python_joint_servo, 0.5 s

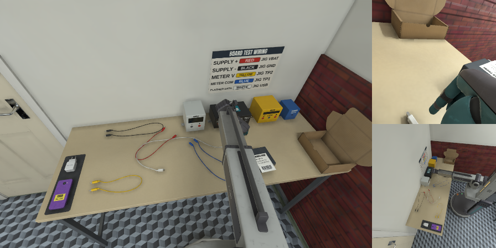R joints 3 80 229 -40 -92 140, 735 -170 59, 27 -23 -93, -67 -74 -1, 7, tips 16 29 122, 15 65 123, 7 36 86, -8 32 79, -18 32 70. Torso joints 688. Base. Head 0 46. Camera 35 171 849, 69 0 -72, 0 -100 0
arm.servo_j([0.046, 1.392, 0.229, -0.694, -1.599, 2.444])
arm.gripper.move(0.007)
arm.move_thumb(0.016, 0.029, 0.122)
arm.move_index(0.015, 0.065, 0.123)
arm.move_middle(0.007, 0.036, 0.086)
arm.move_ring(-0.008, 0.032, 0.079)
arm.move_little(-0.018, 0.032, 0.070)
torso.move(0.688)
base.move(0.000, 0.000, 0.000)
head.move(0.000, 0.804)

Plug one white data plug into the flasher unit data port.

arm.servo_j([0.059, 1.397, 0.277, -0.598, -1.814, 2.682])
arm.move_ring(-0.008, 0.032, 0.078)
head.move(-0.002, 0.804)
